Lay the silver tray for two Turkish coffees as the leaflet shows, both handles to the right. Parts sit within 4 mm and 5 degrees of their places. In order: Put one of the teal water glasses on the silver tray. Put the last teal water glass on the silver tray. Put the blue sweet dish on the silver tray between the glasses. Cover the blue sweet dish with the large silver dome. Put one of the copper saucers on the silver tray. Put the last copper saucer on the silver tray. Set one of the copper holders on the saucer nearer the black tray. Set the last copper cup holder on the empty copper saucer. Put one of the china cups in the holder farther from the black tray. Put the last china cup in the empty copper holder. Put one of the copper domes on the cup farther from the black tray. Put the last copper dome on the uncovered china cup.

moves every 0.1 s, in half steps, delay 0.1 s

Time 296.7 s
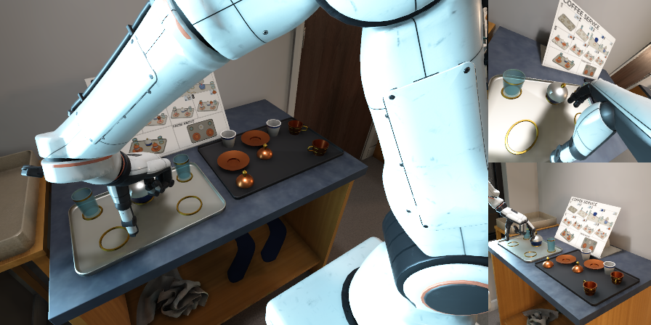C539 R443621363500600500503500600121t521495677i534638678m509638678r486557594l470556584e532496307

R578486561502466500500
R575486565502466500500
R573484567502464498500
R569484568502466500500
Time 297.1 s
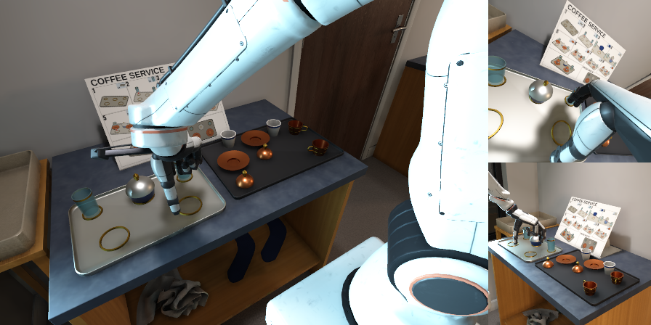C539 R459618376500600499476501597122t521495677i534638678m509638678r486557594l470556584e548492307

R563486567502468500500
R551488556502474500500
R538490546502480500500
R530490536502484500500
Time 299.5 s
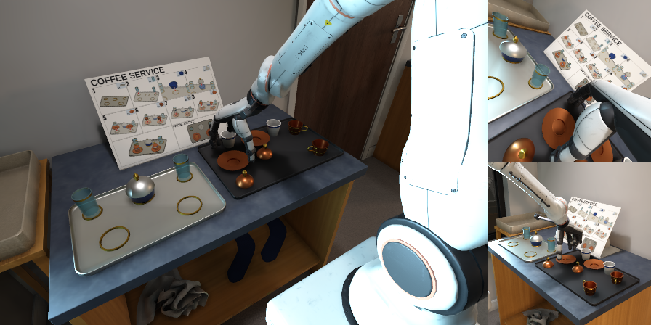C539 R491624421500600500419500558122t521495677i534638678m509638678r486557594l470556584e552497330

hold
hold
R503498496
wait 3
R500518498
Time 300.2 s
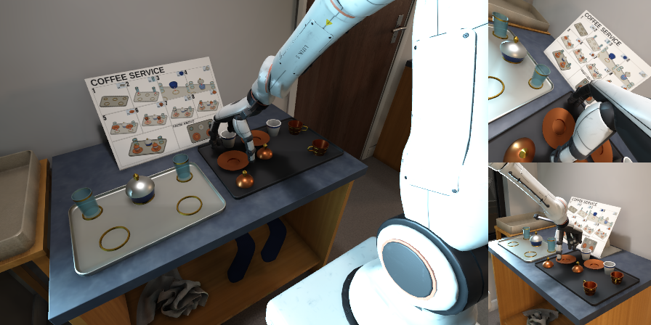C539 R491624420500600500419500558122t521495677i534638678m509638678r486557594l470556584e552496329

R500536498
R503538496
R502526498t500502500i500498500m500497500
R502516498t500504500i500496500m500495500
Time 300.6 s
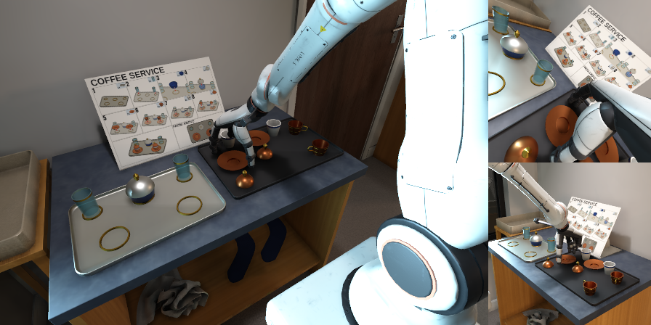C539 R491630420500600499419500558122t521495677i534638678m509638678r486557594l470556584e550498332

R500510498i500496500m500495500
R500504498t500504500i500496500m500495500
Rt500504500i500496500m500495500
Ri500496500m500495500
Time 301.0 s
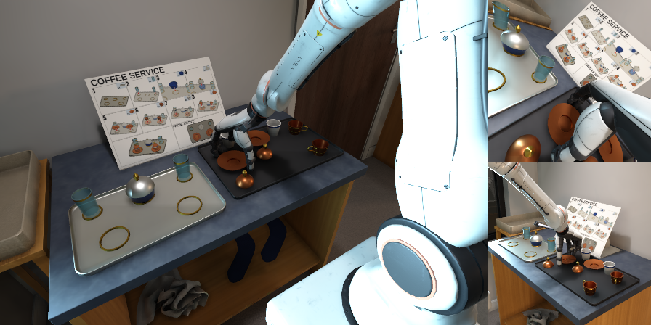C539 R491633420500600500419500558110t521500677i534632678m509632678r486557594l470556584e550499334

Rt500503500i500496500m500495500
Rt500503500i500496500m500495500
Rt500503500i500496500m500499500
Rt500498500i500496500m500501500
Rt500501500i500500499m500499500r500500499
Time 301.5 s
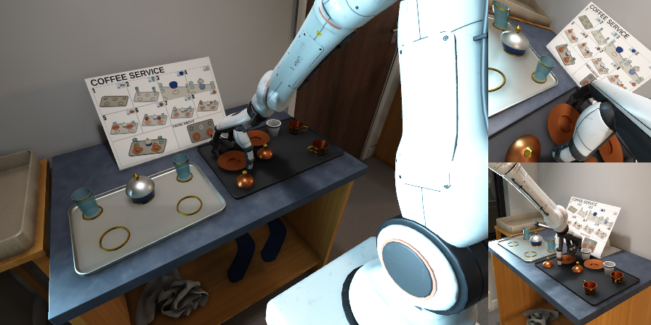C539 R491633420500600500419500558104t521502677i534626678m509628678r486557594l470556584e550499334

R502496498t500508500i500498500m500495500r500500497l500500498
R502482498t500515501i500496501m500493500r500500496l501500496
R501464494500498500500t500516501i499493501m500492500r500500496
R498440477500490500500t500515500i499492500m500491499r500500496l501501496
R496428457500482500500m500490499r500500496l501501496
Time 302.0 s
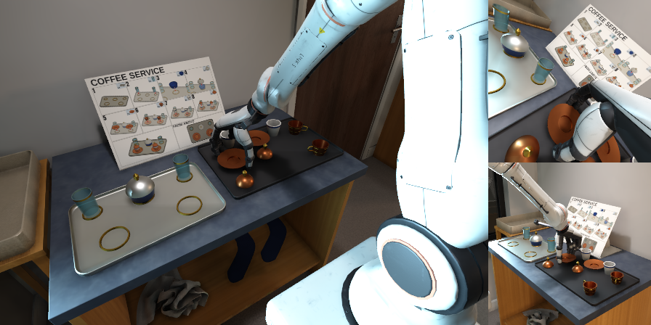C539 R491629420500600500419500558100t521505677i534627678m509627678r486557591l470556581e551498332

R492438431500478500500t501515500r500501496
R484462410500476500500r500501496l500501497
R472488399498474498500
R462502399498474500500m500492499r500501496l500501497
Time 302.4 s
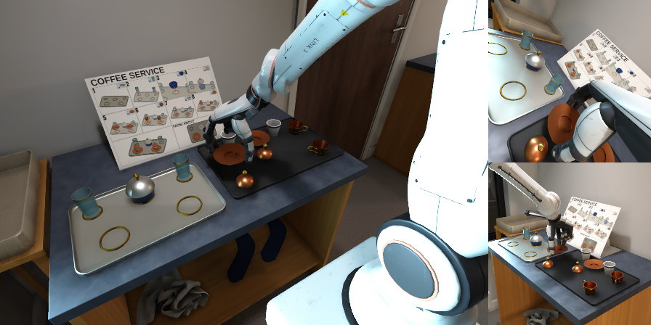C539 R488617404500600501410499543100t521504677i534625678m509626678r486557585l470558576e556492316

R450516409498474500500
R440522416496474499500r499501497l500501497
R431526424496474499500
R429524436498476502500r499502498l500501499
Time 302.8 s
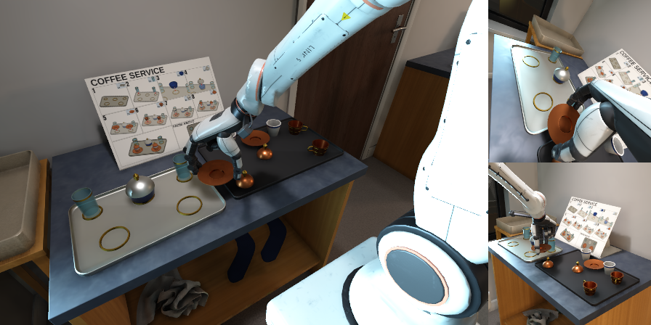C539 R478619387501600501404500527100t522504677i534625678m509626678r486558582l469559573e555492313

R436524451498480502500
R446522463497484504500
R460520476497490504500r500502499
R476516485
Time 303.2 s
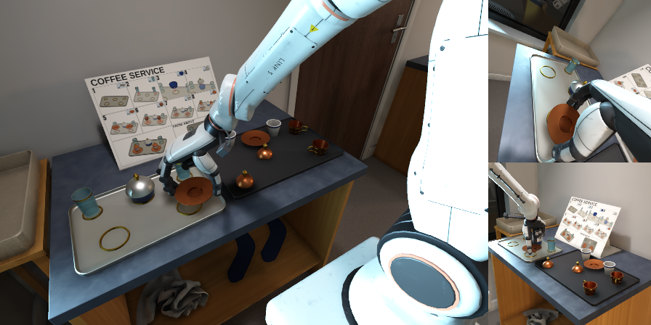C539 R464625376501600501401501512100t522504677i534625678m509626678r485560580l469560572e548493316

R489508492
R498500498500500502500
hold
hold
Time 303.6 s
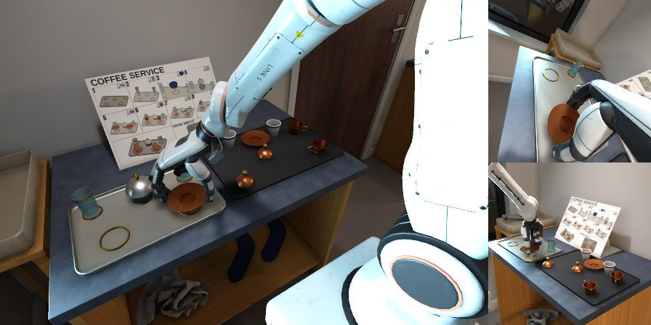C539 R461627374500600500401500510100t522504677i534625678m509626678r486561579l469560572e546494318

hold
hold
R500510498
R500520498
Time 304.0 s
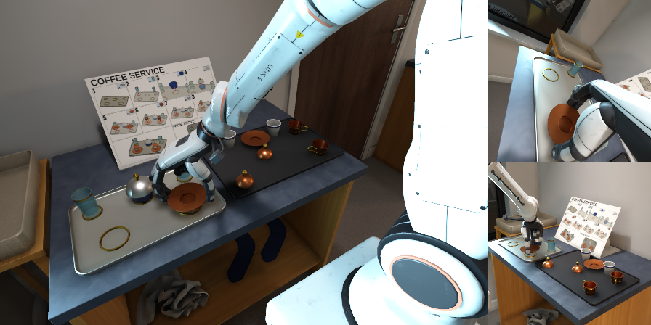C539 R460628374500600500401500510100t522504677i534625678m509626678r486561579l469560572e545494319

R502524498
R502516498
R502510498
R502504498
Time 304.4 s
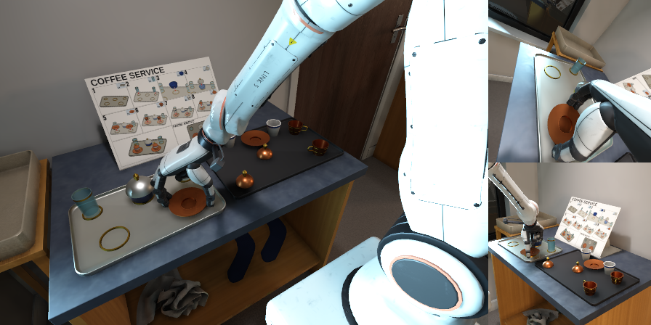C539 R460632373500600500401500510100t522504677i534625678m509626678r486561579l469560572e544495321

hold
hold
R502502500t500512500i500495500m500494499
Rt500504500i500498500m500498500
